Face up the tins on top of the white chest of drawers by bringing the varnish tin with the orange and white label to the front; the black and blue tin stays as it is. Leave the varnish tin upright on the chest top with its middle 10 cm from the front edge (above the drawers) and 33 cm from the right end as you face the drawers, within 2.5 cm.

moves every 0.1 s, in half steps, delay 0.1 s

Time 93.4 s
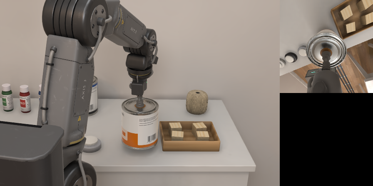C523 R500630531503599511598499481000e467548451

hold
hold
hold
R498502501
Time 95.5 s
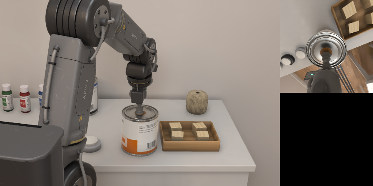C523 R500635531503599510598499482040e468548453

R499456496
R496440489
R492428477
R487430469
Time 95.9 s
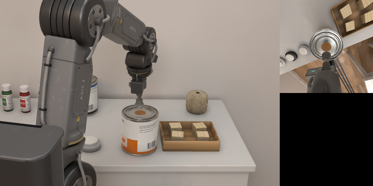C523 R499626529503599510598499482040e466547448

R485442465
R485458465
R489470468
R493482479
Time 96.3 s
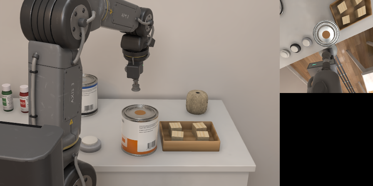C523 R496613522503599511598499482040e460546438

R497494491
hold
hold
hold
